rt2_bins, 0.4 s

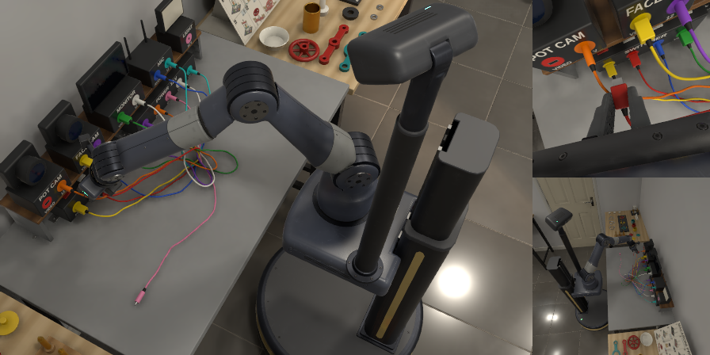R 595 313 169, 49 -5 -87, -11 -99 0, 20. Base. Camera -123 783 1320, 26 -50 -83, -88 -47 0

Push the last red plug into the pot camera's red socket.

0 158 187 117 128 127 150 255 128 128 128
